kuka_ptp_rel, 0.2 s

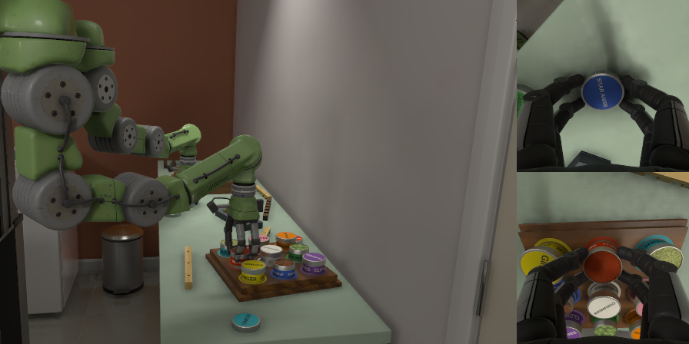R joints -36 0 67 41 127 140 61, 460 80 65, -1 0 -100, -20 98 0, 35, tips 19 -26 146, 18 26 146, -18 27 146, -18 -27 146. L joints 62 41 25 27 37 -113 -152, 353 716 15, 0 0 -100, 60 80 0, 47, tips 19 31 146, 18 -32 147, -18 -33 147, -18 32 147. Torso joints 720. Base. Camera 274 -1037 515, 19 96 -21, 98 -19 4

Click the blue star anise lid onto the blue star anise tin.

R: PTP_REL {A1 0.01, A2 0.11, A3 -1.16, A4 0.51, A5 0.71, A6 -0.99, A7 0.70}
R: GRIP(19.7)
R: SET_index({index_x 0.0, index_y 1.0, index_z 0.0})
L: PTP_REL {A1 -0.01, A2 0.20, A3 -0.22, A4 -0.10, A5 -0.07, A6 0.13, A7 -0.05}
L: GRIP(31.5)
L: SET_thumb({thumb_x 0.0, thumb_y 3.3, thumb_z 0.1})
L: SET_index({index_x 0.0, index_y -1.6, index_z 0.1})
L: SET_middle({middle_x 0.0, middle_y 1.1, middle_z 0.0})
L: SET_ring({ring_x 0.0, ring_y -2.6, ring_z 0.0})
